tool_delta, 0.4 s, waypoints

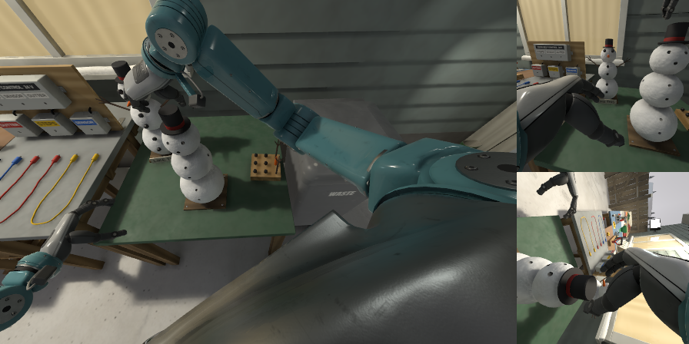R -234 245 383, -11 82 56, -98 0 -20, 71, tips 15 4 125, 21 89 126, 4 90 126. L -401 462 180, 51 65 56, 55 26 -79, 85, tips 15 3 125, 21 -97 126, 4 -96 125. Base. Head -33 54. Camera 701, 0 81 59, 100 0 0

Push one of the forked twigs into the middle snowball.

R499500478500500500501t500499500i500500500m500499500 L501499500500500500499t499500500i500499500m500500500 B501500500 E501500
